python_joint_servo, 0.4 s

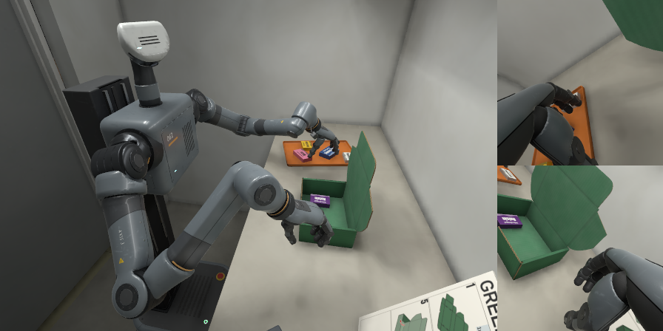R joints 17 40 -3 132 46 -92 14, 528 -224 1005, 8 4 -100, 91 40 8, 40, tips 17 19 124, 26 75 124, 6 75 124, -15 75 121. L joints 31 48 -26 111 20 -99 58, 603 305 952, -4 15 -99, -90 -44 -3, 96, tips 17 12 122, 29 -106 123, 6 -106 125, -18 -106 121. Torso joints 621. Base. Camera 493 -674 1483, -18 83 -53, 98 20 -3
right.servo_j([0.295, 0.694, -0.046, 2.302, 0.811, -1.607, 0.251])
right.gripper.move(0.040)
right.move_thumb(0.017, 0.019, 0.124)
right.move_index(0.026, 0.075, 0.124)
right.move_middle(0.006, 0.075, 0.124)
right.move_ring(-0.015, 0.075, 0.121)
left.servo_j([0.533, 0.831, -0.456, 1.930, 0.356, -1.734, 1.004])
left.gripper.move(0.096)
left.move_thumb(0.017, 0.012, 0.122)
left.move_index(0.029, -0.106, 0.123)
left.move_middle(0.006, -0.106, 0.125)
left.move_ring(-0.018, -0.106, 0.121)
torso.move(0.621)
base.move(0.000, 0.000, 0.000)

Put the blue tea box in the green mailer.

right.servo_j([0.294, 0.695, -0.046, 2.302, 0.810, -1.606, 0.252])
right.move_thumb(0.017, 0.018, 0.124)
left.servo_j([0.510, 0.864, -0.356, 1.702, 0.357, -1.631, 1.113])
left.move_thumb(0.017, 0.012, 0.121)
left.move_index(0.029, -0.105, 0.124)
